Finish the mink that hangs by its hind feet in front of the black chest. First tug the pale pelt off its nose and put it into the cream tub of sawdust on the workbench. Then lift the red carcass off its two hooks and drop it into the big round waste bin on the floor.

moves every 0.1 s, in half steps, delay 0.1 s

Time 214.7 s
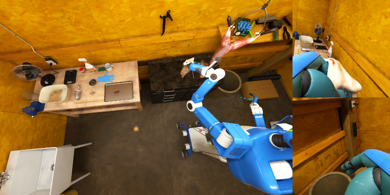C572 R747798345473565571594500535096t515488623i521606624m504606625e741773218 L574688381499555583600500501000t516460624i522450626m504454624e586737306

B501502500
B501505500
B502509500
B502512501
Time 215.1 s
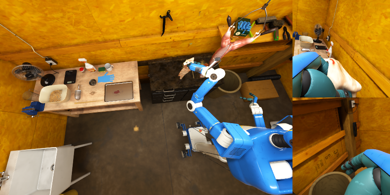C572 R746798345473565571594500535096t515488623i521606624m504606625e739773218 L574688381499555583600501501000t516460624i522450626m504454624e585737307

B503516501
B504519501
B504522501
B505525502
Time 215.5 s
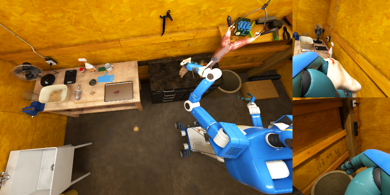C572 R740798346473565571593500536096t515488623i521606624m504606625e733773219 L567688381499555583600501501000t516460624i522450626m504454624e579737307

L497498495 B505529502
B506532502
B507536502
B508539502
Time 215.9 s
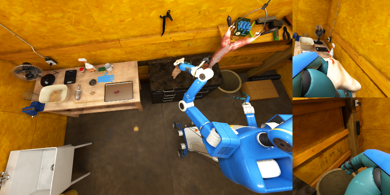C572 R728798347472565571593500536096t515488623i521606624m504606625e721773220 L555688382498555583600501502000t516460624i522450626m504454624e567737307

B508542502
B508544502
B509547502
B509550503
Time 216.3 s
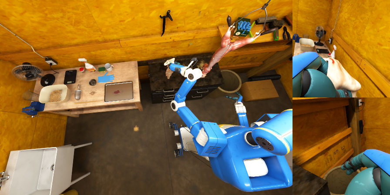C572 R709798349472565571593500537096t515488623i521606624m504606625e704773221 L536688382498555583600500502000t516460624i522450626m504454624e549737308

B510553503
B511556503
B511558503
B511559503
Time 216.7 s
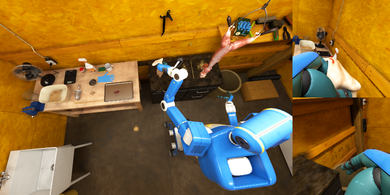C572 R683798351471565571593500538096t515488623i521606624m504606625e676773224 L510688383497555583600501503000t516460624i522450626m504454624e520737309

B512562503
B512565504
B512567504
B513568504
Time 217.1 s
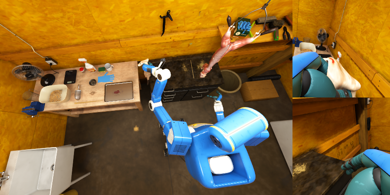C572 R655798353470565570592500539096t515488623i521606624m504606625e649773226 L481688383496555583600501504000t516460624i522450626m504454624e492737309

B513569503
B514572504
B513572504
B514574504
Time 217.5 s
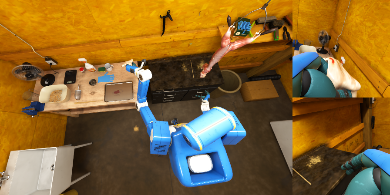C572 R624798355470565570592500540096t515488623i521606624m504606625e619773228 L449688383495555583600500505000t516460624i522450626m504454624e461737309

B514576504
B515577504
B514577504
B514577504
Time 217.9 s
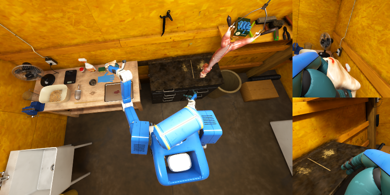C572 R590798356469565570591500541096t515488623i521606624m504606625e586773229 L416688383494555583600500506000t516460624i522450626m504454624e427737309

B514577504
B515579504
B515579504
B515579505
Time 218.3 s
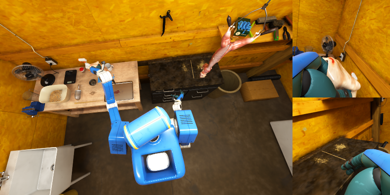C572 R556798358468565569591500542096t515488623i521606624m504606625e553773231 L381688382493555583600500508000t516460624i522450626m504454624e393737308

B515578505
B515579504
B514577504
B514578504
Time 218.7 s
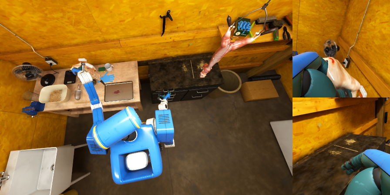C572 R520798359467565569590500543096t515488623i521606624m504606625e520773232 L345688381492555583600500509000t516460624i522450626m504454624e359737307

B514577504
B514575504
B514575504
B514573504
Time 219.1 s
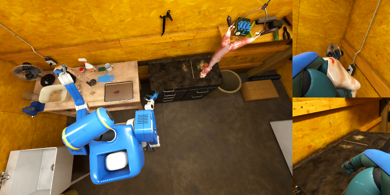C572 R486798359467565569590500544096t515488623i521606624m504606625e488773232 L311688379491555583599500510000t516460624i522450626m504454624e326737306

B514571504
B514571504
B513569504
B512566504
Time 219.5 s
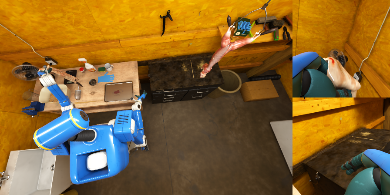C572 R454798359466565568589500545096t515488623i521606624m504606625e458773232 L278688377491555583599500511000t516460624i522450626m504454624e295737304

B512566503
B512563503
B512561503
B511559503
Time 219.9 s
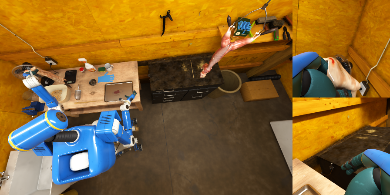C572 R425798359465565568589500546096t515488623i521606624m504606625e431773232 L249688375490555583599500512000t516460624i522450626m504454624e267737302

B510557503
B510554503
B510551503
B509549503
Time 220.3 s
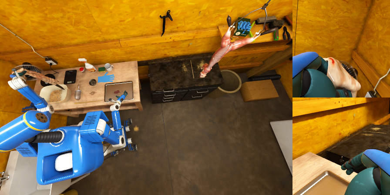C572 R400798358465565568589500547096t515488623i521606624m504606625e407773232 L224688373489555583599500513000t516460624i522450626m504454624e243737301

B508546503
B508543502
B508539502
B507537502
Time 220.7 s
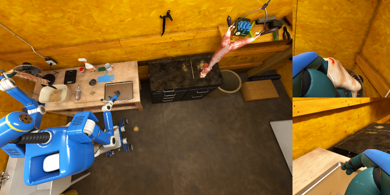C572 R380798358464565567588500547096t515488623i521606624m504606625e389773231 L204688371488555583599500514000t516460624i522450626m504454624e224737299

B506534502
B506531502
B506527502
B505524501
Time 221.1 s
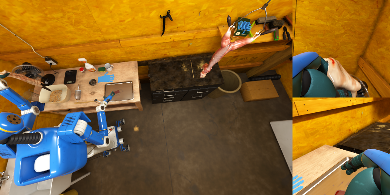C572 R367798357464565567588500548096t515488623i521606624m504606625e378773231 L191688370488555583599500514000t516460624i522450626m504454624e214737298

B504521501
B503517501
B502513501
B502510500
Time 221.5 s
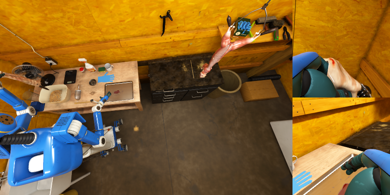C572 R357798357464565567588500548096t515488623i521606624m504606625e368773231 L180689369488555582599500515000t516460624i522450626m504454624e203737297

B501507500
B501504500
hold
hold
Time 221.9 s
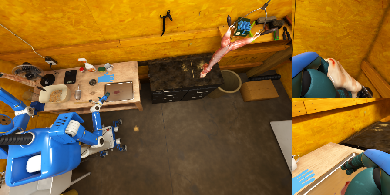C572 R354798357463565567588500548096t515488623i521606624m504606625e366773230 L178688369488555583599500515000t516460624i522450626m504454624e201737297

hold
hold
hold
hold
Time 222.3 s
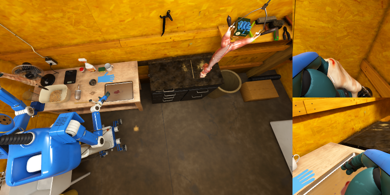C572 R355798357463565567588500548096t515488623i521606624m504606625e366773231 L178688369488555582599500515000t516460624i522450626m504454624e201737297

hold
hold
hold
hold
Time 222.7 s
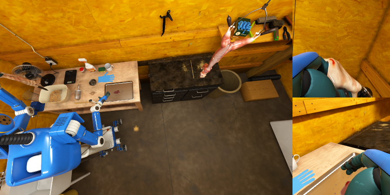C572 R354798357463565567588500548096t515488623i521606624m504606625e366773230 L178688369488555582599500515000t516460624i522450626m504454624e201737297

hold
hold
hold
L495512493500502500500
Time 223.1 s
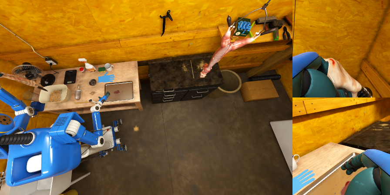C572 R355798357463565567588500548096t515488623i521606624m504606625e366773230 L178688369488555582599500515000t516460624i522450626m504454624e201737297

L490532488498504500500
L481564483494508499500
L477586480492508499500
L474604484488506498500
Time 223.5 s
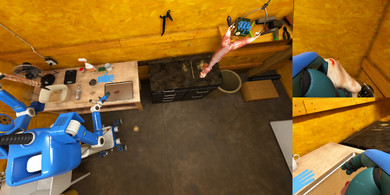C572 R355798357463565567588500548096t515488623i521606624m504606625e366773231 L176697367491557581599500511000t516460624i522450626m504454624e200745290

L479608490488502498500e502558441
L481608495486500498500
L484610497486500498500
L484612497484500497500
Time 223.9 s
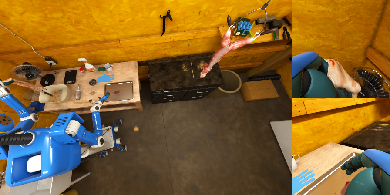C572 R354798357463565567588500548096t515488623i521606624m504606625e366773231 L171718366493564576600500510000t516459624i522450626m504454624e201756280

L488610500486500500500e510538453
L493606503486500500500e511534457
L503602507488500500500e514530464
L509598508490500498500e521528471
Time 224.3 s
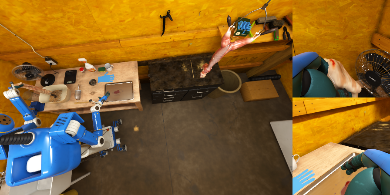C572 R354798357463565567588500548096t515488623i521606624m504606625e366773231 L169740366493571570600500509000t516459624i522450626m504454624e204762272

L514598510490500498500e522526475
L516596513492500499500e522522479
L520594513492500499500
L528592513494500499500
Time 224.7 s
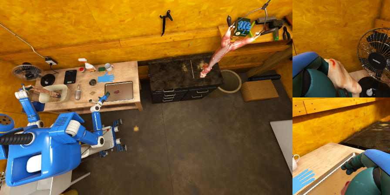C572 R354798357463565567588500548096t515488623i521606624m504606625e366773231 L171760369494575565600500509000t516459624i522450626m504454624e208767267

L538590512494500499500
L543588511
L547588512496500501500e530514491
L546586514496500501500e527510494
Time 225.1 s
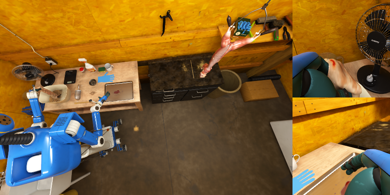C572 R354798357463565567588500548096t515488623i521606624m504606625e366773231 L177776371494578563600499509000t516460624i522450626m504454624e213770265

L544588513496500499500e523508498
L538586512496500499500e506504499
L533586509496500499500e498500500
L517582505496500499500
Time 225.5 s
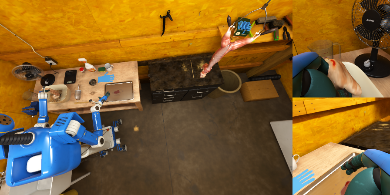C572 R355798357463565567588500548096t515488623i521606624m504606625e366773231 L185793374494579561600500510000t516460624i522450626m504454624e217772264

L508576501
L502560500
L502540498498500500500
L500516498
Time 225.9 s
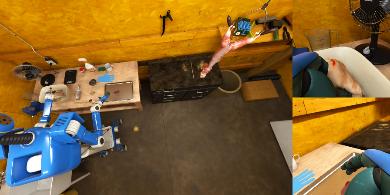C572 R355798357463565567588500548096t515488623i521606624m504606625e366773231 L188810375494580559600500510000t516460624i522450626m504454624e219772265

hold
hold
hold
hold
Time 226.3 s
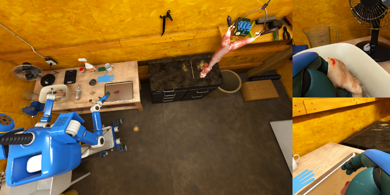C572 R355798357463565567588500548096t515488623i521606624m504606625e366773231 L188811375494581559600500510000t516460624i522450626m504454624e219772265

hold
hold
hold
hold
